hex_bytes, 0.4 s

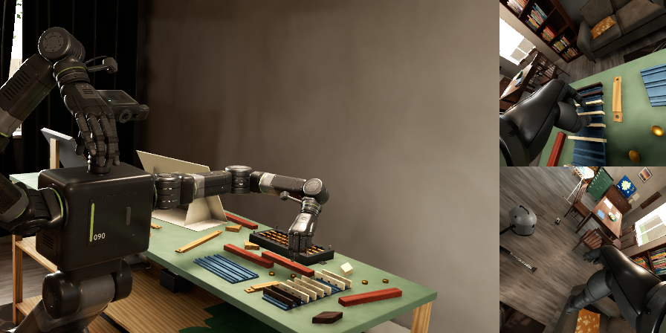R -285 209 1089, 0 100 0, 73 0 -68, 96, tips 15 -12 123, 21 106 124, 4 106 125, -13 107 122, -28 104 102. L 185 602 1690, -3 100 -8, 41 9 91, 8, tips 15 -30 124, 15 -63 125, 6 -44 74, -10 -40 66, -21 -39 59. Base. Camera 1572, 1 19 98, 100 -7 0

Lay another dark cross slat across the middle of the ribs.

8028058018008008000008008008008008008008008008008008008008008008007634C685B7DA864B4CE8F800800800800800800800800800800800800800800800800800800
